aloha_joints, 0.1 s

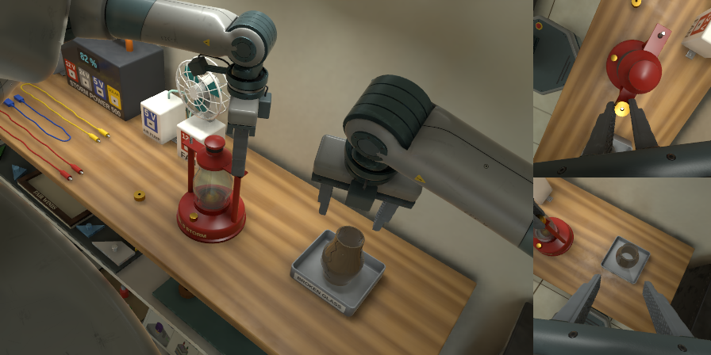R joints 88 28 -74 128 -106 97 74, 536 -45 292, 36 15 -92, 38 -92 0, 72. L joints 88 43 -87 109 -91 92 -167, 579 216 198, 0 0 -100, 79 61 0, 23. Torso joints 766. Camera 44 -220 793, 61 42 -67, 64 -76 11
[1.532, 0.749, -1.521, 1.894, -1.593, 1.605, -2.909, 0.18, 1.529, 0.486, -1.298, 2.227, -1.846, 1.695, 1.289, 0.56, 0.766]

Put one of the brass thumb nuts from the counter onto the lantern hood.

[1.524, 0.748, -1.515, 1.893, -1.596, 1.607, -2.595, 0.28, 1.529, 0.486, -1.298, 2.227, -1.846, 1.695, 1.289, 0.56, 0.766]
